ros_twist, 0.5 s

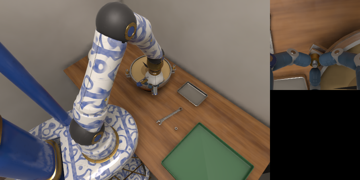R 393 201 885, -1 0 -100, 29 96 0, 16, tips 0 -16 132, 14 8 133, -15 9 133. Base. Camera 172 -254 1642, 14 54 -83, 93 -35 -7

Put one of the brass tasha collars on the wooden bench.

twist: {linear: {x: 0.000, y: 0.000, z: -0.003}, angular: {x: 0.00, y: 0.00, z: 0.00}}
gripper: {position: 0.000}
thumb: {thumb_x: 0.000, thumb_y: 0.008, thumb_z: -0.006}
index: {index_x: -0.015, index_y: -0.007, index_z: -0.010}
middle: {middle_x: 0.015, middle_y: -0.007, middle_z: -0.010}
cmd_vel: {linear: {x: 0.000, y: 0.000}, angular: {z: 0.000}}
